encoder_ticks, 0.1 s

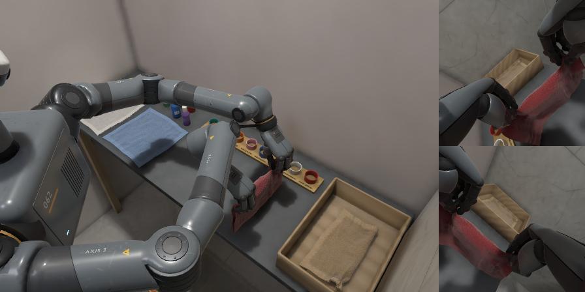R joints 85 18 -76 79 -127 103 -66, 525 77 147, -1 0 -100, 77 -64 0, 0, tips 18 45 120, 25 60 125, 6 62 125, -13 53 121. L joints 43 55 -38 95 78 -64 -15, 640 196 144, -2 1 -100, -63 78 2, 0, tips 17 -46 121, 25 -59 125, 6 -56 124, -13 -51 120. Torso joints 665. Base. Camera 465 -453 933, 1 69 -72, 100 -6 -4
3012,2258,1186,2952,601,3215,1295,0,18,45,120,25,60,125,6,62,125,-13,53,121,2541,2669,1620,3124,2930,1324,1879,0,17,-46,121,25,-59,125,6,-56,124,-13,-51,120,665,0,0,2048

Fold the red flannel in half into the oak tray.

3047,2269,1173,2955,641,3212,1299,0,23,75,102,23,35,113,6,47,118,-13,53,121,2554,2677,1629,3132,2941,1307,1889,0,23,-78,101,23,-32,113,6,-44,118,-13,-52,120,666,0,0,2048
